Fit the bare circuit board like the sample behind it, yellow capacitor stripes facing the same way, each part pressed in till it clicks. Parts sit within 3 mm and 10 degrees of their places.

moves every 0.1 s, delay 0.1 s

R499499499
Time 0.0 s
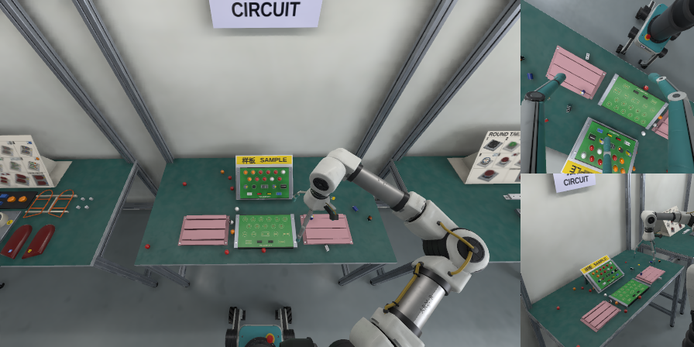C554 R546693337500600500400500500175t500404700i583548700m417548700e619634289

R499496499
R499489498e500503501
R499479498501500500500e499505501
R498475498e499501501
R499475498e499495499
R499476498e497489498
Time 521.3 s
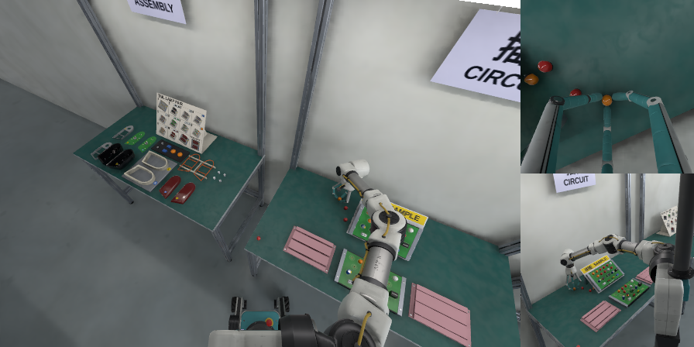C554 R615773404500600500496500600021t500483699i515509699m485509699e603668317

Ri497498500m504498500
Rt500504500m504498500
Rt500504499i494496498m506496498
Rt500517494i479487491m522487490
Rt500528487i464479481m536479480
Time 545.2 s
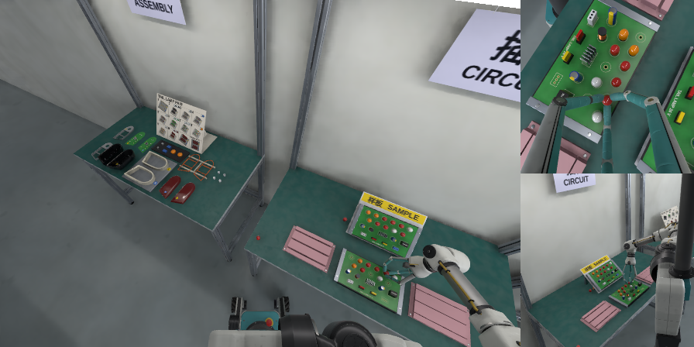C554 R647770302466594503546514588012t500487699i513505698m490506697e641658223

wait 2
R498500501
hold
R497500501
hold
R496500500
Ri459478475m537479480
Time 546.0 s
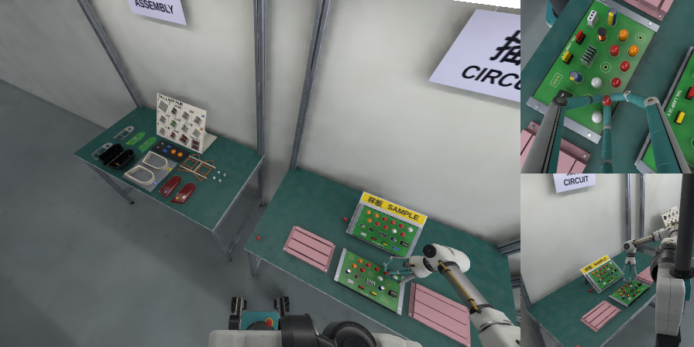C554 R647770303466594502546514588012t500487699i512505698m490505697e641658224

hold
R497501499
hold
R498500499
hold
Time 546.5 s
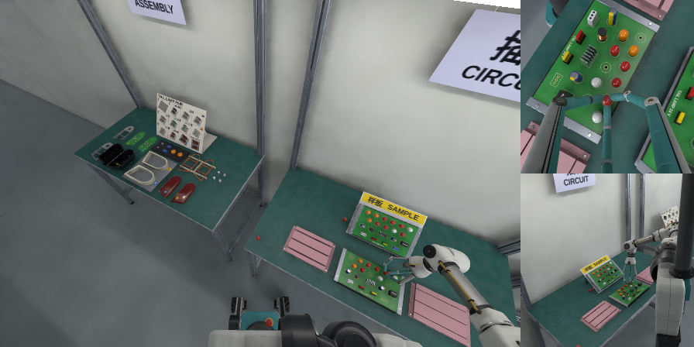C554 R647770303466594503546514588012t500487699i512505698m490506697e641658224

R499500499
R499500500t501530487m536478480
hold
R498500500
R497501500
R497502500
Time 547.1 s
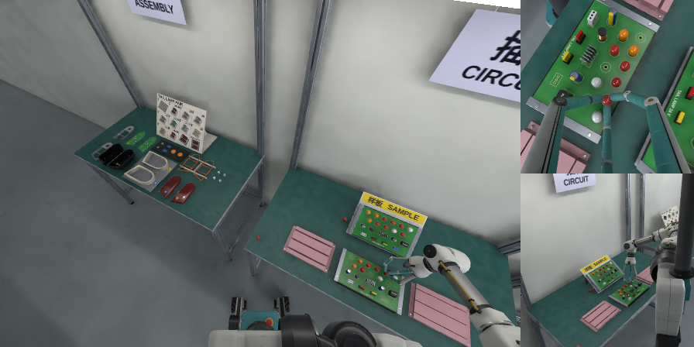C554 R647770302466594503546514588012t500487699i512505698m490505697e642658224

R497503500
hold
R498504500t501530487m535479481
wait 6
Rt501531487i458479475m534479482
hold
hold
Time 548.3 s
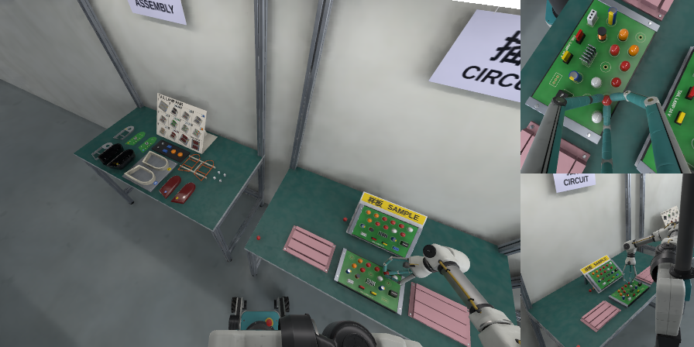C554 R648770303466594503546514588012t500486699i512505698m490505697e642658225

R497504500
R497505500
R497506500
R498507499
Rt501532487m534480483
